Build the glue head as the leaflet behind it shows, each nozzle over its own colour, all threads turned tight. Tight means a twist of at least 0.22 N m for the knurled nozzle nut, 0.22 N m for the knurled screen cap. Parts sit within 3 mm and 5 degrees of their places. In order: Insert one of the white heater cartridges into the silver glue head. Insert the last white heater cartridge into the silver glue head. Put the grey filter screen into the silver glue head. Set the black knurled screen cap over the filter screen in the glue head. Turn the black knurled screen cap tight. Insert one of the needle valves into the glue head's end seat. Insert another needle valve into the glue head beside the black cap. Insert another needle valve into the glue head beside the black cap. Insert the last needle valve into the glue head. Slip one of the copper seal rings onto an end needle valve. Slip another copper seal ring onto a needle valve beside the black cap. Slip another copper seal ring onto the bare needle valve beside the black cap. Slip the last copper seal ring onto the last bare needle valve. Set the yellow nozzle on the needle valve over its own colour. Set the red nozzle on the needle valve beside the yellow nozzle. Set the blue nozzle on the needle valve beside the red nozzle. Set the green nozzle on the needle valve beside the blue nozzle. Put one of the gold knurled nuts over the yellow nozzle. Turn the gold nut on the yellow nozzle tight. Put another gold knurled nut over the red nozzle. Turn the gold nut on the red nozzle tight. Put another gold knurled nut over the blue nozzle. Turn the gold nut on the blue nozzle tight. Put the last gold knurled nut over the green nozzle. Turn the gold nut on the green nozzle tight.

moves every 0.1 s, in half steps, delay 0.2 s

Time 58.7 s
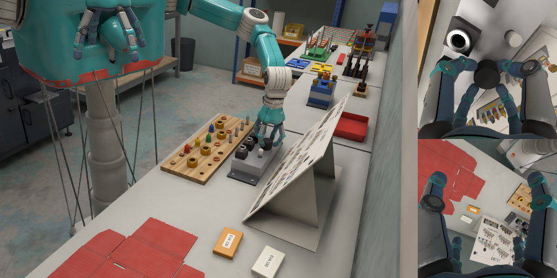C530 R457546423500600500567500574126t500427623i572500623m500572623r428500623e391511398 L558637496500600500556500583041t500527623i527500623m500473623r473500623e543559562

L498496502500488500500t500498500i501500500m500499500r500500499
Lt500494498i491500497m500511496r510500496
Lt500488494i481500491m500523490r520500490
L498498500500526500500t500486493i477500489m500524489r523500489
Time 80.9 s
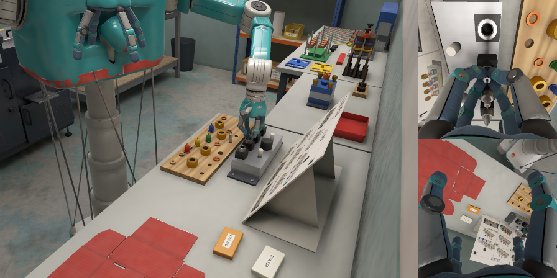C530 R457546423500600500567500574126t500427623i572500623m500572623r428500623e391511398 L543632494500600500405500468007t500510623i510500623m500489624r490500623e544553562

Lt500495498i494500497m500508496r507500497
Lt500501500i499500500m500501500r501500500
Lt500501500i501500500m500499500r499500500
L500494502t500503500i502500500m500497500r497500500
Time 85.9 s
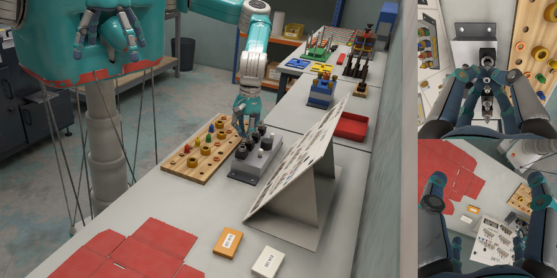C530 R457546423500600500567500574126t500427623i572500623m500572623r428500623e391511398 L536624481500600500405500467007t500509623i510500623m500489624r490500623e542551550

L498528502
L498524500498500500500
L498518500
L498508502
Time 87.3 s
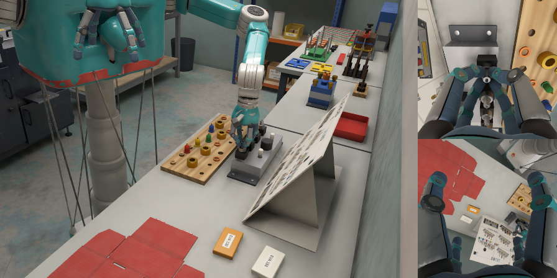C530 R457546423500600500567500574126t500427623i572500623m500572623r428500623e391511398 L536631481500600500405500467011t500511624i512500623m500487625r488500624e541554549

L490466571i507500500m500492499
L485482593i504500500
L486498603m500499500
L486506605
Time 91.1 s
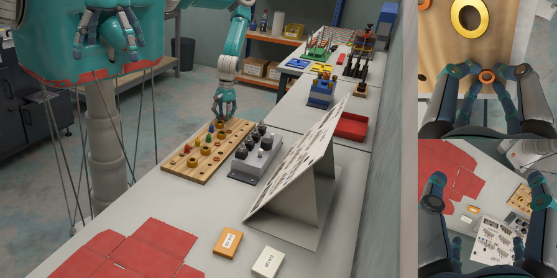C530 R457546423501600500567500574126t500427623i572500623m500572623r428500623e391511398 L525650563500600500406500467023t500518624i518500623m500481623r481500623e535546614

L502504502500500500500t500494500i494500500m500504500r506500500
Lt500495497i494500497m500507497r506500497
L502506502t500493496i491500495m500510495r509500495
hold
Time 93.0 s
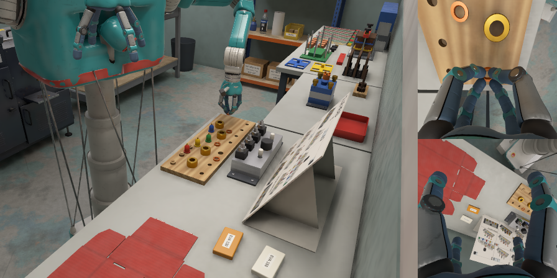C530 R457546423500600500567500574126t500427623i572500623m500572623r428500623e391511398 L532638554500600500406500467010t500511622i512500622m500488622r487500622e537540611

L552454431t500485491i478500485m500522485r523500485
L552458429500502500500t500484490i476500484m500523484r524500484
L552460427t500484489i475500483m500524483r525500483
L552468427
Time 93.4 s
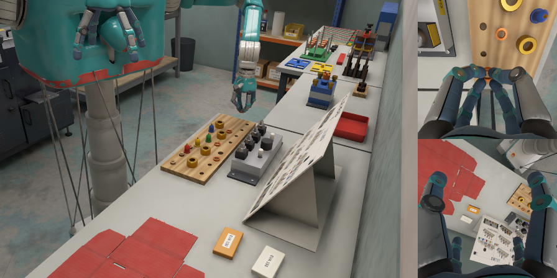C530 R457546423500600500567500574126t500427623i572500623m500572623r428500623e391511398 L543629539500600500405500467010t500511622i512500622m500488622r487500622e541539601

L550476429
L541488442
L528502462
L517508481
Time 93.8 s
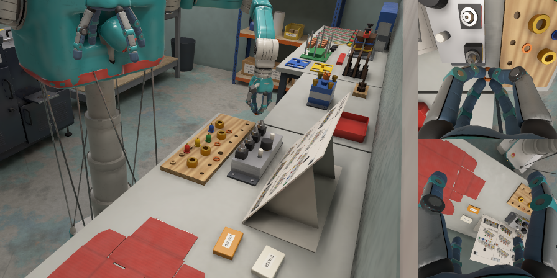C530 R457546423500600500567500574126t500427623i572500623m500572623r428500623e391511398 L553624525500600500405500468010t500511622i512500622m500488622r487500622e544540592

L506504494
hold
L498498500
hold
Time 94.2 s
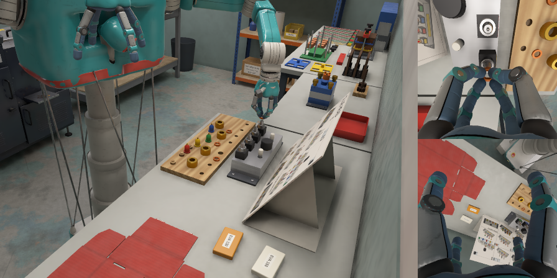C530 R457546423500600500567500574126t500427623i572500623m500572623r428500623e391511398 L556626521500600500405500468010t500511622i512500622m500488622r487500622e545542587

L500500502
L500504502
L500510502
L498518500
L498522500
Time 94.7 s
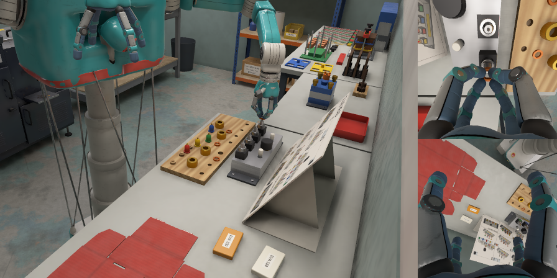C530 R457546423500600500567500574126t500427623i572500623m500572623r428500623e391511398 L556627521500600500405500468010t500511622i512500622m500488622r487500622e545543586

L498522500
L498514502
hold
hold
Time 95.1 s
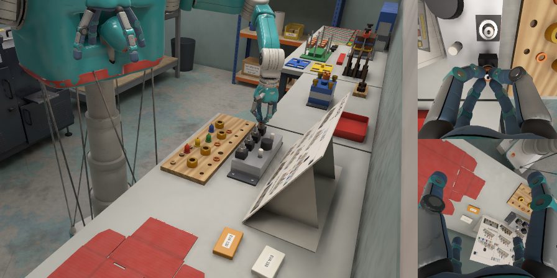C530 R457546423500600500567500574126t500427623i572500623m500572623r428500623e391511398 L556631521500600500405500468010t500511622i512500622m500488622r487500622e545546585

hold
Lt500486491i478500485m500522485r523500485
Lt500495496i489500493m500510493r511500493
L500500502500498500500t500507500i504500499m500496499r497500499
L500496502t500511501i510500501m500490501r492500501
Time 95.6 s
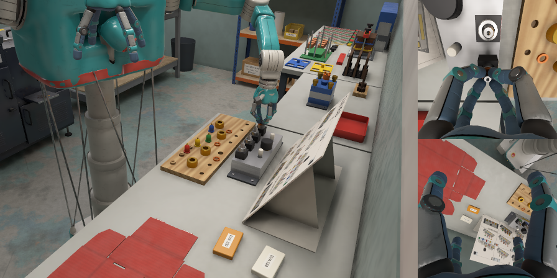C530 R457546423500600500567500574126t500427623i572500623m500572623r428500623e391511398 L556632521500600500405500468010t500511622i512500622m500488622r487500622e545546585

L498480500t500512503i511500502m500489502r490500502
L496464502t500507502r492500502
L484462509500502500500i504500501m500496501r496500501
L469468516500504500500i501500500r499500500
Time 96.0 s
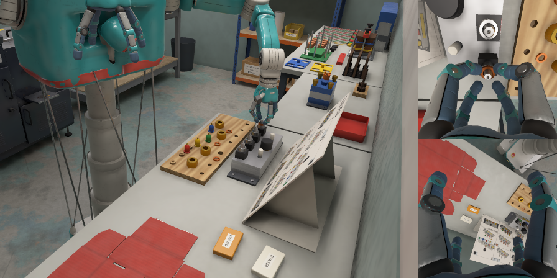C530 R457546423500600500567500574126t500427623i572500623m500572623r428500623e391511398 L556630521500600500406500467028t500522623i520500623m500480623r480500623e545545586

L449488529500508500500
L432510538500510500500t500499500
L422530544500512500500e493500526
L424542542500512500500e493512522
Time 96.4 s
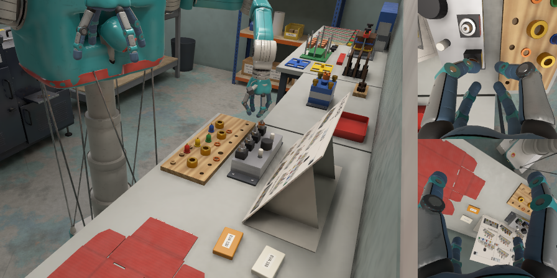C530 R457546423500600500567500574126t500427623i572500623m500572623r428500623e391511398 L548626525500600500404500471032t500523624i522500623m500478623r478500623e545541590

L432552536500510500500e495524514
L444558531500510500500e494536508
L463552522500508500500e496534500
L483540511500506500500
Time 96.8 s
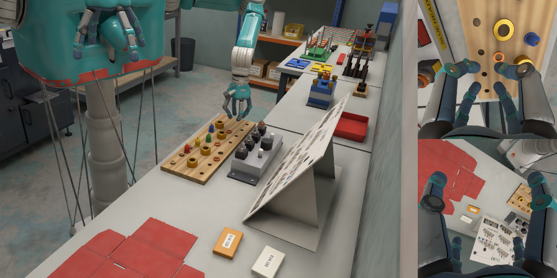C530 R457546423500600500567500574126t500427623i572500623m500572623r428500623e391511398 L532637535500600500402500480031t500522623i522500623m500478623r478500623e543546596

L494522504
hold
hold
hold
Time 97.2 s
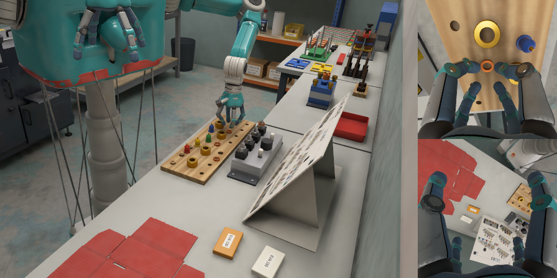C530 R457546423500600500567500574126t500427623i572500623m500572623r428500623e391511398 L530643536500600500402500483031t500522623i522500623m500478623r478500623e543549595

L500514500
L500530500
L498534500500500502500
L498530500
L498518500
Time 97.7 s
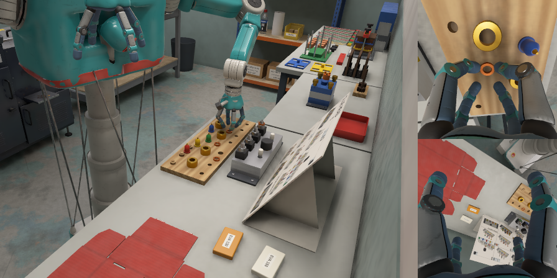C530 R457546423500600500567500574126t500427623i572500623m500572623r428500623e391511398 L530647536500600500402500482031t500522623i522500623m500478623r478500623e542553594

hold
Lt500495500i495500500m500504500r504500500
hold
Lt500495500r504500500
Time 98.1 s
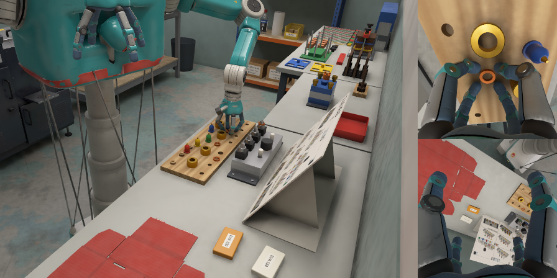C530 R457546423501600500567500574126t500427623i572500623m500572623r428500623e391511398 L529650536500600500402500483030t500521623i522500623m500478623r478500623e542554593

Lt500494500i495500500m500505500r505500500
Li495500500
Lt500494500i495500500m500505500r505500500
Lt500498499i498500499m500502499r502500499
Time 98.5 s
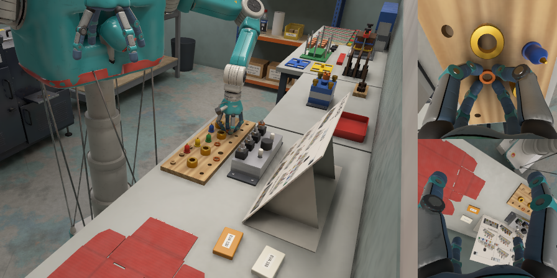C530 R457546423501600500567500574126t500427623i572500623m500572623r428500623e391511398 L529650535499600500402499483021t500516624i517500623m500482623r483500623e542554593

L502504504t500493497i491500496m500509496r509500496
Lt500494496
Li492500496r508500496
Lm500506497
hold
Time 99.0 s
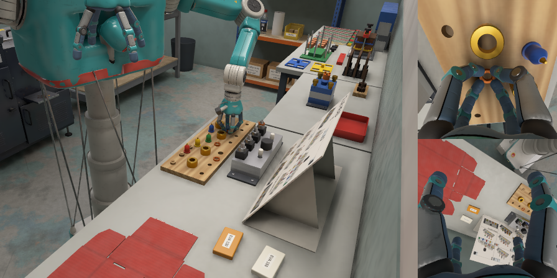C530 R457546423501600500567500574126t500427623i572500623m500572623r428500623e391511398 L529650535499600500402499483016t500514623i514500623m500485622r485500622e542554593

Lt500497499i494500497m500506497r507500497
L500504504t500496498i492500496m500507497r508500496
L500500504t500495498i491500496m500508496r509500496
L500496504t500494497i490500494m500509495r511500494
L500490504t500493497i488500494m500511495r512500494
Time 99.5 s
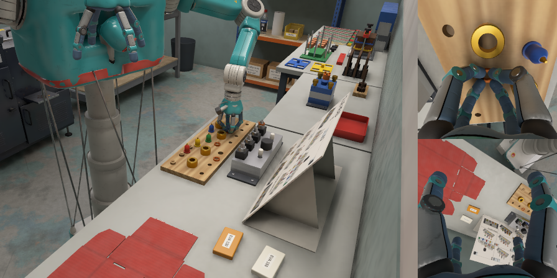C530 R457546423501600500567500574126t500427623i572500623m500572623r428500623e391511398 L529650535499600500402499483011t500511621i512500622m500487621r486500622e542554593

L500478500t500493496i487500493m500512494r513500493
L502464496500498498500t500492495i486500492m500513493r514500492
L511450485500496498500t500491495i485500491m500514492r515500492
L522440469500494500500t500490494i484500490m500515491r516500491
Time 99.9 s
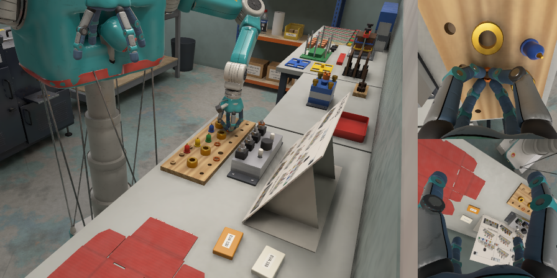C530 R457546423500600500567500574126t500427623i572500623m500572623r428500623e391511398 L530646535500600500402500482010t500511622i512500622m500487621r487500622e543552594

L534434454500492500500t500489494i483500489m500516490r517500490
L539438444500490500500t500488493i481500488m500517489r519500489
L543442440500490500500i480500487m500518488r520500487
L545448435500490500500t500487492m500519488r521500487
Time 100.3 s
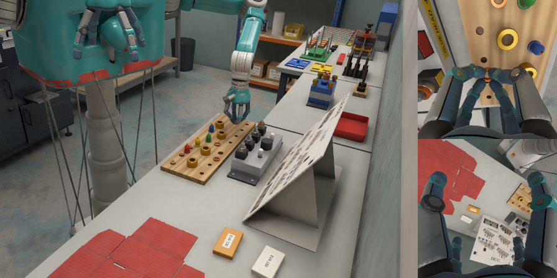C530 R457546423500600500567500574126t500427623i572500623m500572623r428500623e391511398 L536633526500600500403500476010t500511622i512500622m500487621r487500622e544546590

L545456435500490500500t500486491i478500485m500520486r522500486
L543466440500492500500t500485490i477500484m500521485r523500484
L533482452500494500500t500484490i476500484m500523485r524500484
L522502467500496500500e502502462
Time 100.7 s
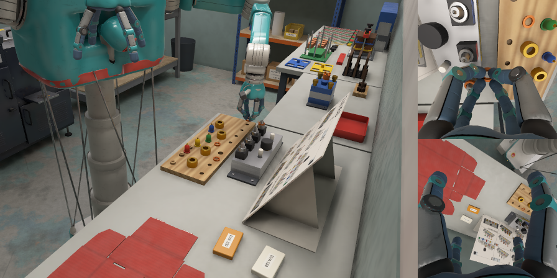C530 R457546423500600500567500574126t500427623i572500623m500572623r428500623e391511398 L545625514500600500405500470010t500511622i512500622m500488621r487500622e546544583

L513510483e501502476
Le500504494
L498500500
hold
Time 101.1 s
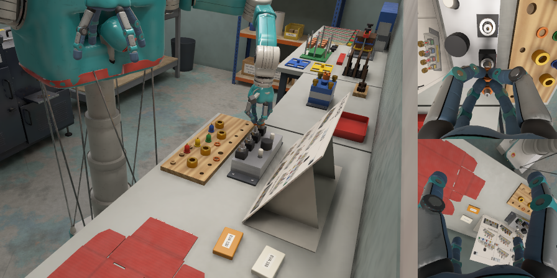C530 R457546423500600500567500574126t500427623i572500623m500572623r428500623e391511398 L550626508499600500405500468010t500511622i512500622m500488622r487500622e546545575

hold
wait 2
L498498504
L498498504500498500500
hold
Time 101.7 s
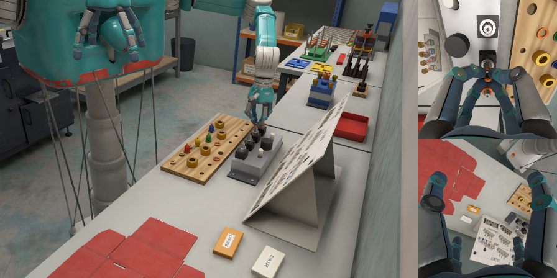C530 R457546423500600500567500574126t500427623i572500623m500572623r428500623e391511398 L550626508500600500405500468010t500511622i512500622m500488622r487500622e546545575

hold
L500500500
L500506498
L498516498500502498500
